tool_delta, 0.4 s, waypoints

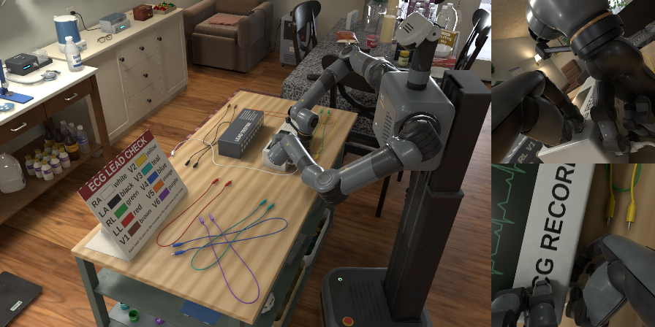R 193 1097 1574, -55 71 -44, 53 70 48, 0, tips 15 36 106, 25 56 109, 6 45 63, -14 43 56. L 155 1031 1594, 5 83 56, -4 56 -83, 0, tips 16 -47 121, 24 -54 126, 6 -52 125, -13 -48 121. Base. Camera 1129, 0 57 82, 100 0 0

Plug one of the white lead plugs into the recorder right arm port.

R500500500501500499500t502503499i500495498m500500500r500500500 L500507512498500500500t501501501i499509497m500505498r500500500 B500500501
